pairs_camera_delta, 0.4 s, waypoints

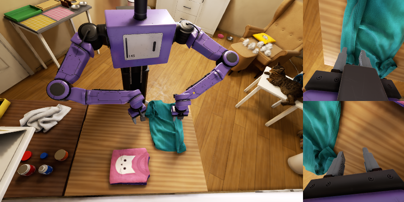R -82 115 857, 1 63 77, -80 46 -37, 48. L 167 114 877, 2 56 83, -100 3 1, 35. Base. Camera 883, 10 -56 -82

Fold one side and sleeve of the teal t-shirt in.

R: position x=+0 y=+0 z=+0 | L: position x=+18 y=-92 z=+63 rotation rx=+0.3 ry=-5.6 rz=+3.5 | base forward=+0 left=+0 turn_left=+0.0
